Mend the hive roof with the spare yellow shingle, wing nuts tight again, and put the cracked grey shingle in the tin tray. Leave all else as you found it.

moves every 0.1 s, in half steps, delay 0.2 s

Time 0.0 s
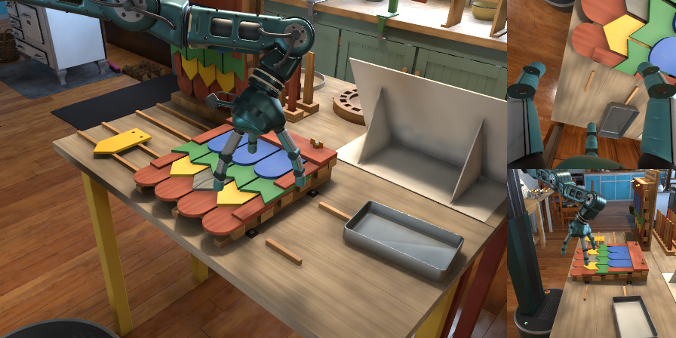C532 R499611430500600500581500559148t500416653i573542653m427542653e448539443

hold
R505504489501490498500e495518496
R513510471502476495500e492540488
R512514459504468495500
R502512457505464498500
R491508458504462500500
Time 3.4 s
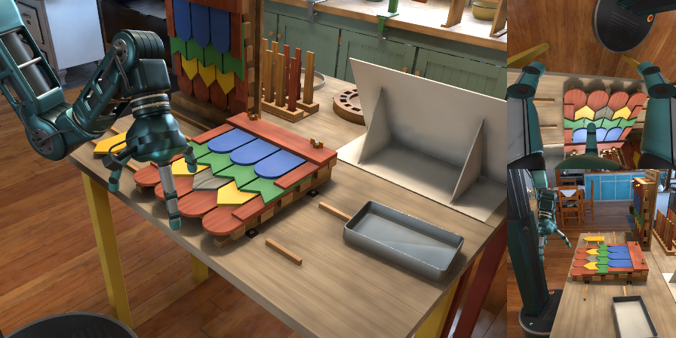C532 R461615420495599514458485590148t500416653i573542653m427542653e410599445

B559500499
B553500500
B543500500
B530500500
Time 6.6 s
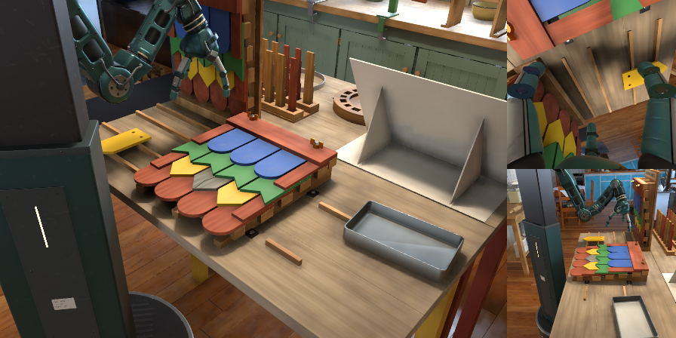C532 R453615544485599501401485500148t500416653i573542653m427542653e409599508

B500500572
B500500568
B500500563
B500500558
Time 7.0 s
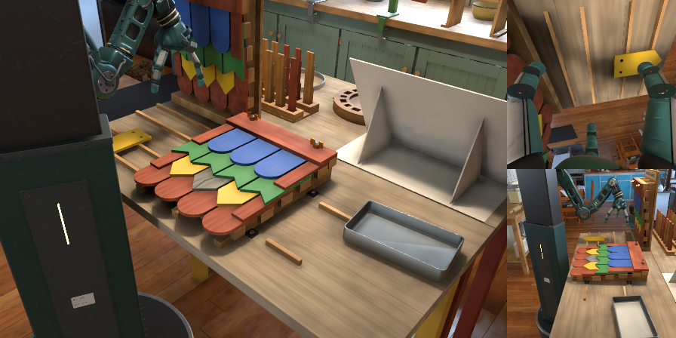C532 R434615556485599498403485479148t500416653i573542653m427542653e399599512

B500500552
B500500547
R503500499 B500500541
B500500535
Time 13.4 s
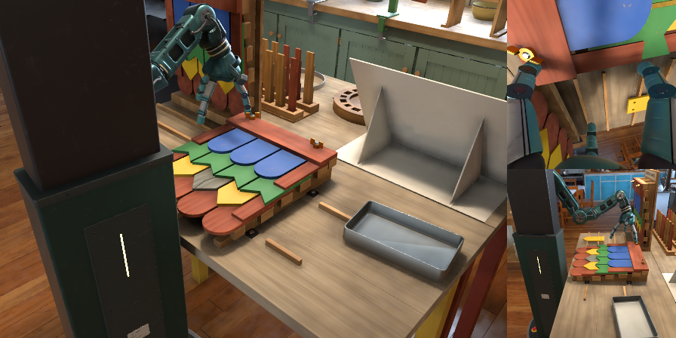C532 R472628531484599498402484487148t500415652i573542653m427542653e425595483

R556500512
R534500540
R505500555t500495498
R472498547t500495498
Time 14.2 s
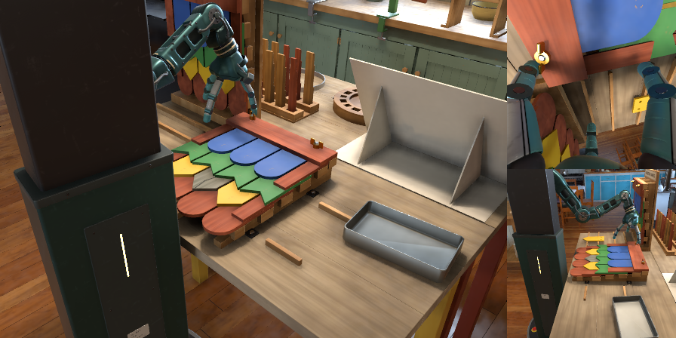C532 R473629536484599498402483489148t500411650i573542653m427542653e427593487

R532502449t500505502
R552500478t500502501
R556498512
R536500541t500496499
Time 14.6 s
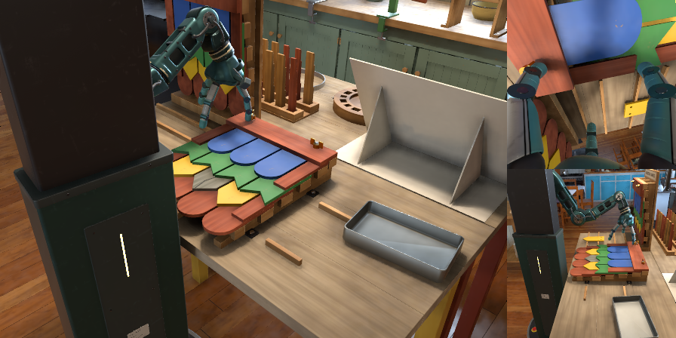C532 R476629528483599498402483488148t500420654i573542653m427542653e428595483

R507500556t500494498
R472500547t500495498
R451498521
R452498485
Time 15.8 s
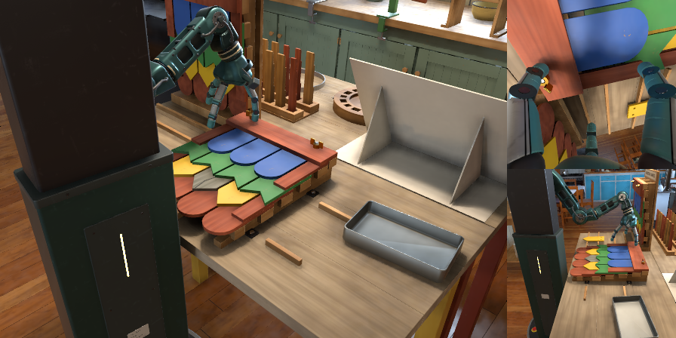C532 R480629531483598498402482490148t500419654i573542653m427542653e431592486

R453498520t500498499
R455498493
R471498476t500503501
R488500479t500505502
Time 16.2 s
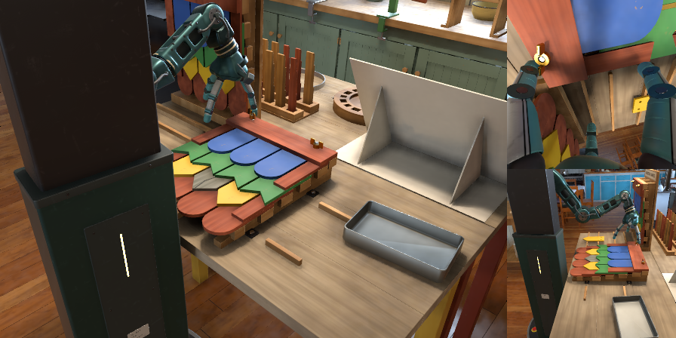C532 R473629536484599498402483490148t500411651i573542653m427542653e427593487

Rt500503501
hold
Rt500501500
hold
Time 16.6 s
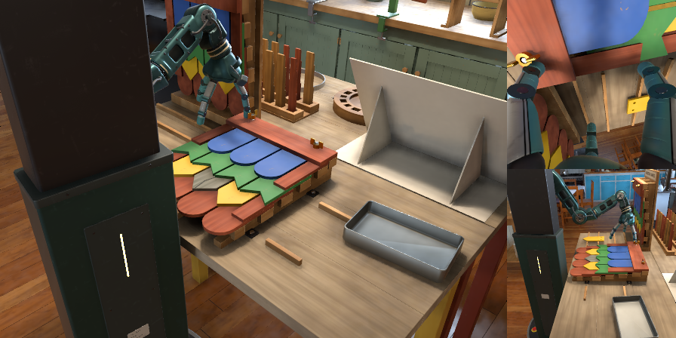C532 R472629533483599498402483489148t500416653i573542653m427542653e426594485

Rt500499500
R498486499
R500464500
R517458488
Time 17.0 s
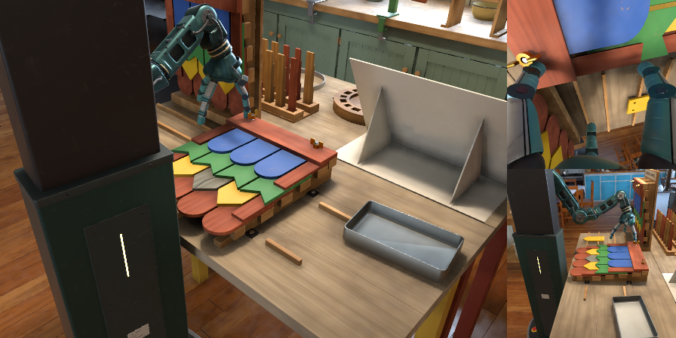C532 R472628533483599498402483489148t500416653i573542653m427542653e426594485

R549476465
R571494447
R580498440
R578498439
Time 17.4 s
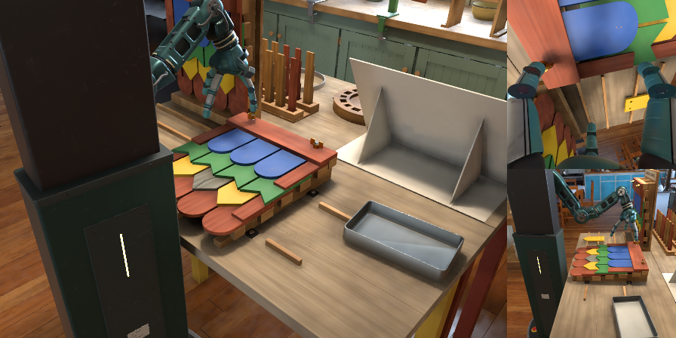C532 R480622527483599498402483489148t500415653i573542653m427542653e432593484

R578500439
R578500441
R579498444
R579498444
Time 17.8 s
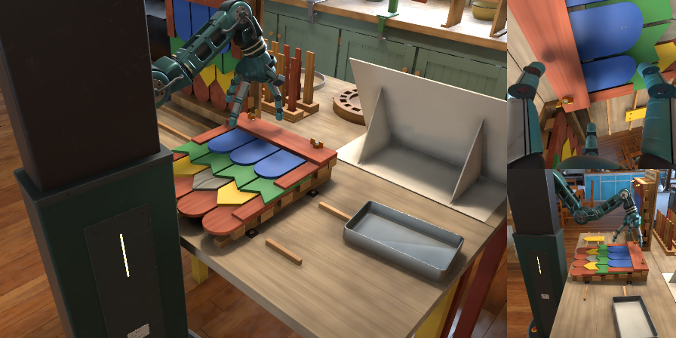C532 R497622514483598498402483489148t500415653i573542653m427542653e440590480

R578498441
R569498446
R554498459
R534500474
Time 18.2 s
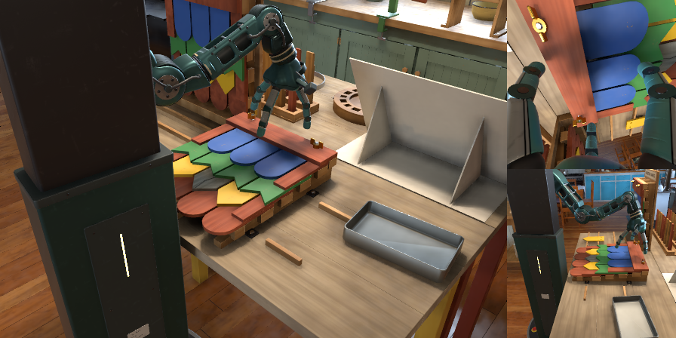C532 R513622502483598498402482489148t500415653i573542653m427542653e450585475

R514500489
hold
hold
hold
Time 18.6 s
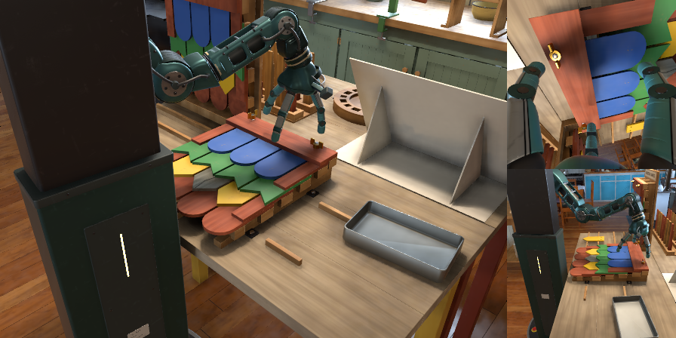C532 R518622499483599498402483489148t500415653i573542653m427542653e453583474

hold
hold
hold
R500512500
R499526497
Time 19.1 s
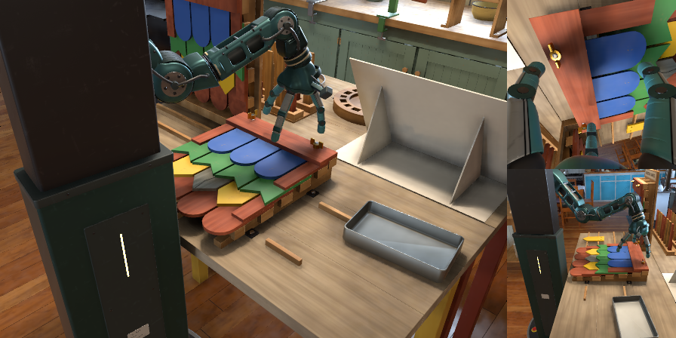C532 R518622499483599498402483489148t500415653i573542653m427542653e453584474

R499534497501500503500
R498530499
R484518501500500500500
R468506498
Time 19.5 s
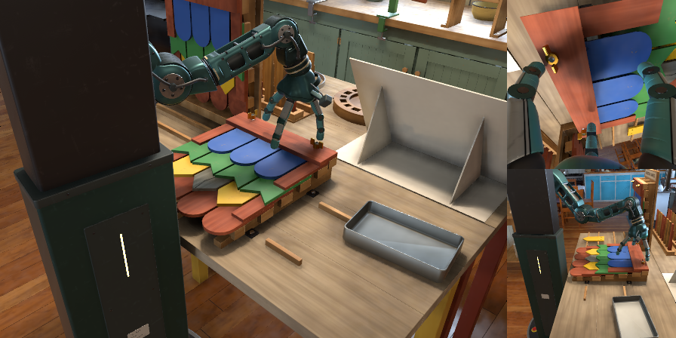C532 R518628499482598498402482489148t500415653i573542653m427542653e452585473

R464500482
R472498461
R497500448
R528500449t500503501
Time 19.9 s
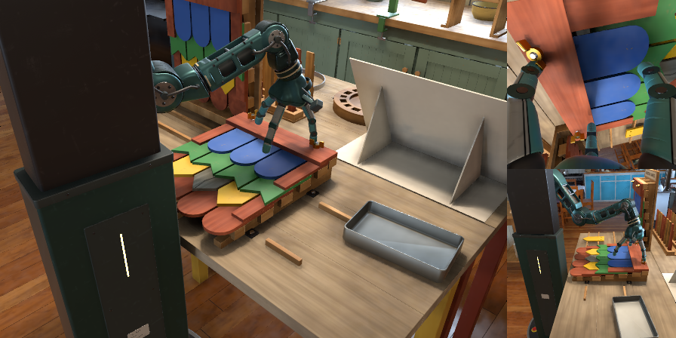C532 R511628496483598499402483488148t500413652i573542653m427542653e446590471

R549500474t500501500
R556498508
R535498538t500496498
R507500556t500494498
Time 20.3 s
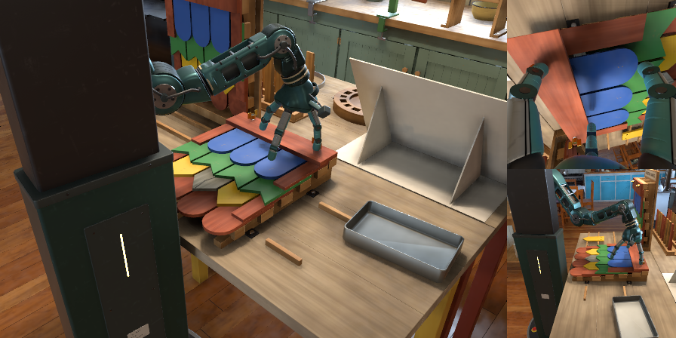C532 R519629490482598498402482489148t500421654i573542653m427542653e452586469

R474500547t500494498
R450498523
R447500487
R463500461t500503501
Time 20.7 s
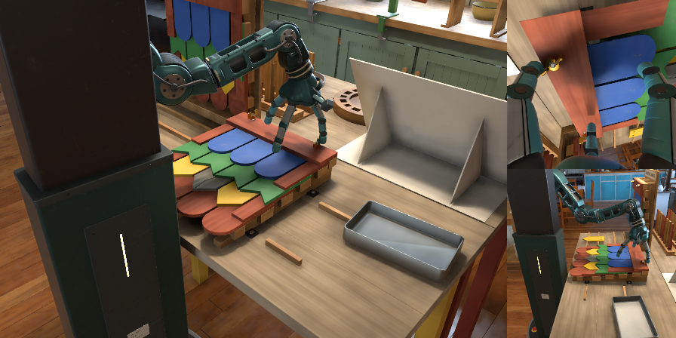C532 R516628499483598498402482490148t500411651i573542653m427542653e450586473

R495500449t500505502
R527502446t500505502
R548502467t500502500
R556498502
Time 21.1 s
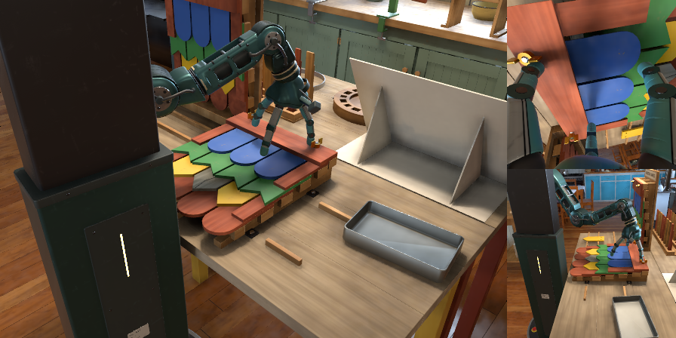C532 R513629491483598498402482487148t500418653i573542653m427542653e447589469

R539498535t500496498
R512500556t500494498
R478500549t500495499
R452500529t500497499
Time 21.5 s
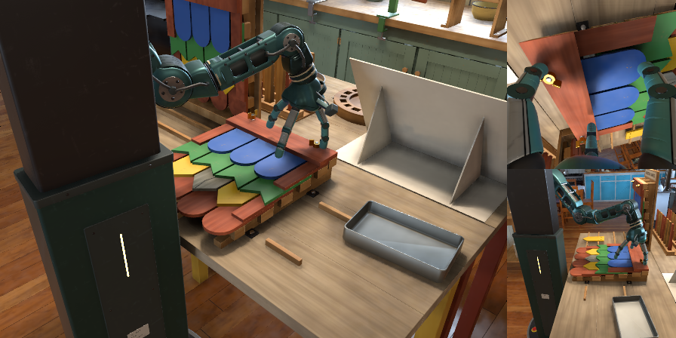C532 R520629495482598498402482490148t500417652i573542653m427542653e453584472

R449500492
R462500463t500502501
R493500448t500504502
R522500446t500505502
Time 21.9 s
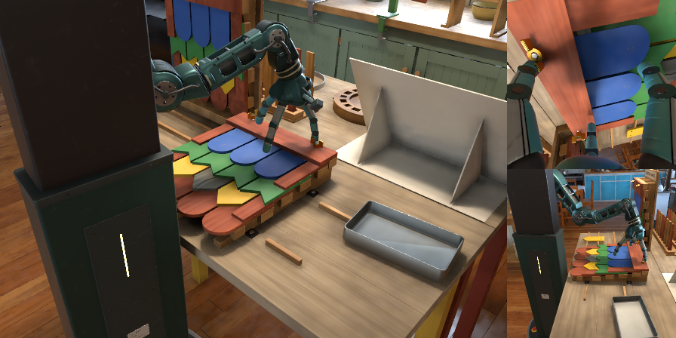C532 R511628496483599499402483488148t500411650i573542653m427542653e446589471

R547502464t500502501
R558500498
R542500533t500496499
R516498556t500494498
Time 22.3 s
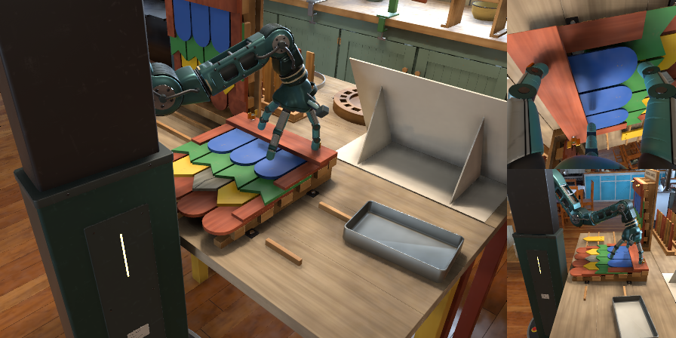C532 R518629490482598498402482489148t500421654i573542653m427542653e451586469

R480498553t500494498
R455498532
R450500495
R461500465
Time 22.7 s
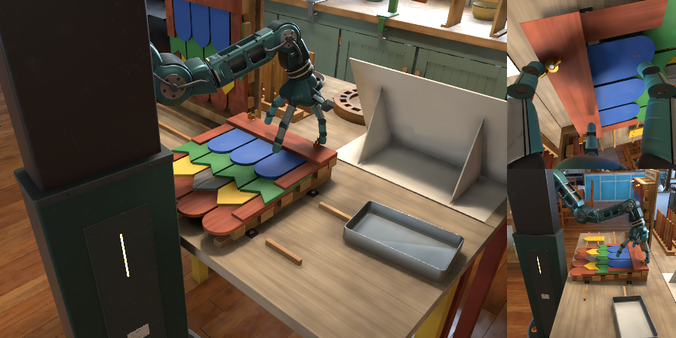C532 R516629499483598498402482490148t500412651i573542653m427542653e450586473

R491500448t500504501
R521500446t500505501
R548502463
R558500498
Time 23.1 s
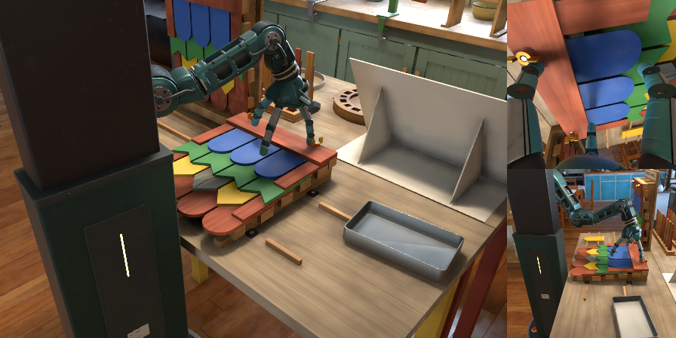C532 R512629491483598498402482487148t500417653i573542653m427542653e446590469

R542498533t500497499
R517498554t500496499
R482498549t500496499
R457500531t500497499
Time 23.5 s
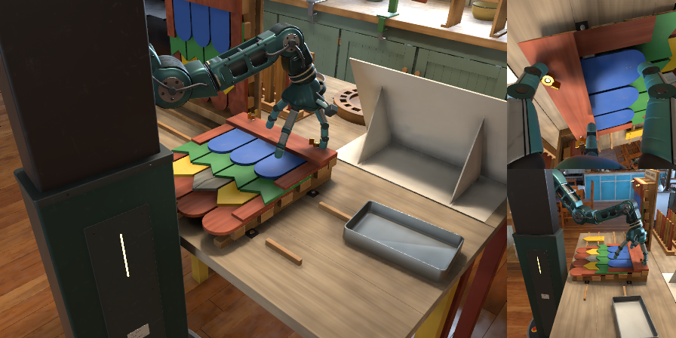C532 R520629495482598498402482490148t500417653i573542653m427542653e453584472

R454500503t500499500
R466500482
R482500481t500504502
Rt500505502
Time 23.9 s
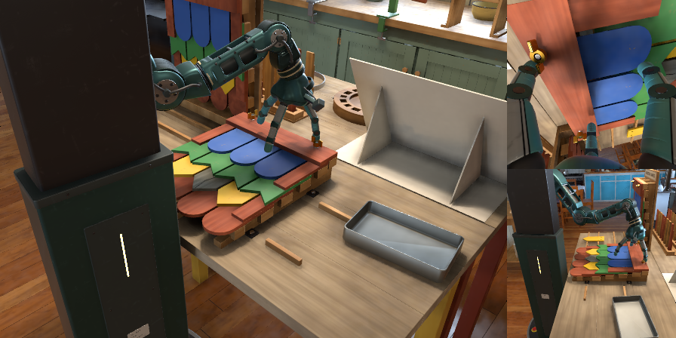C532 R513629497483598498402483489148t500411651i573542653m427542653e447588472

hold
Rt500501500
hold
hold
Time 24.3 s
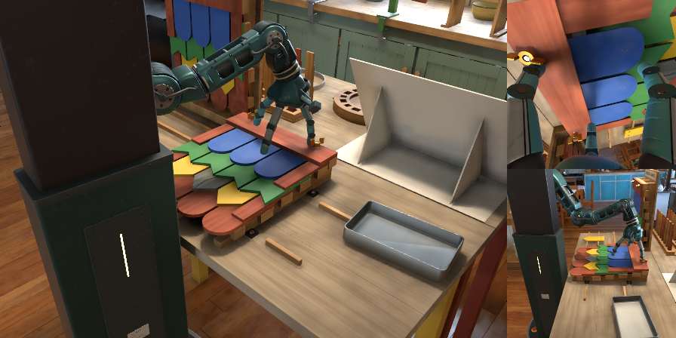C532 R512629496482598498402482489148t500416653i573542653m427542653e447589471

R500474500t500505500i495497500m505497500
R506454501501502498500t500511500i490494500m510494500
R538464500500512491500t500512500i490494500m510494500
R571488499500522487500t500510500i491495500m509495500
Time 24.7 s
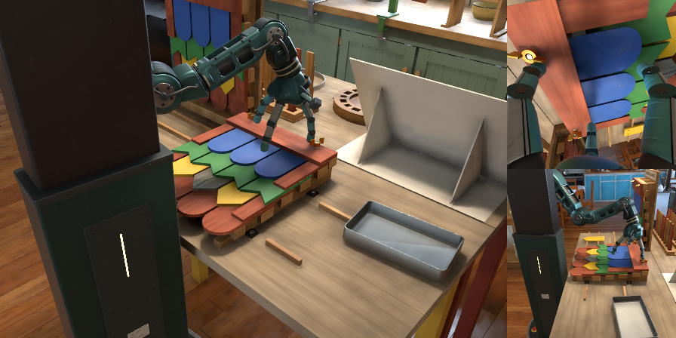C532 R512624496483599498402483490140t500421653i568539653m432539653e448588472

R588500501499528482500t500506500i491495500m509495500
R587504502500528480500t500505500i490495500m510494500
R570508501499522484500t500505500i491495500m509495500
R550512501499516488500t500506500i490495500m510495500
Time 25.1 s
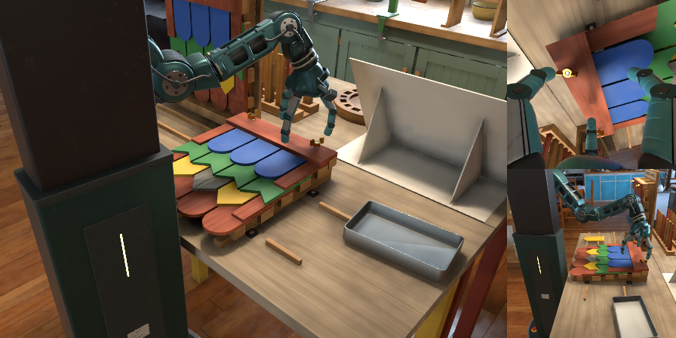C532 R529623496494600500400494508115t500432653i556533653m444533653e455581474

R526508501500508491500t500507500i490494500m510494500
Rt500508500i490494500m510494500
R500500500t500508500i490494500m510494500
Rt500509500i490494500m510494500
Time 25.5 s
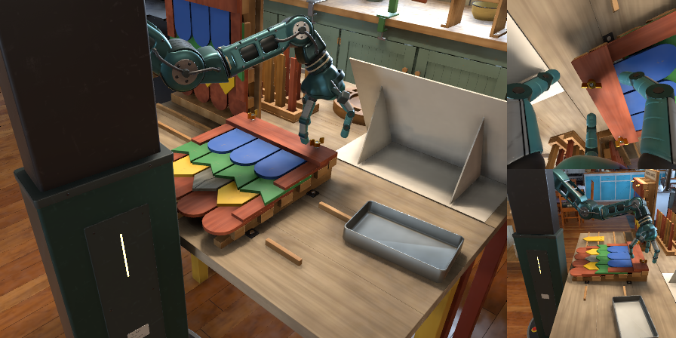C532 R536624496500600500401500515093t500440653i545526653m455526653e458578475

Rt500508500i490494500m510494500
Rt500508500i489494500m511494500
Rt500511500i489494500m511494500
Rt500512500i490494500m510494500
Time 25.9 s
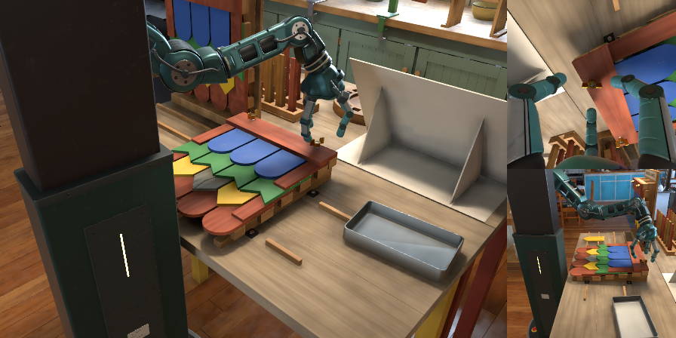C532 R536624496500600500401500515068t500450653i534519653m466519653e458578475

Rt500512500i495497500m505497500
Rt500513500i496498500m504498500
Rt500506499i498499499m502499499
Rt500508497i488493495m512493495
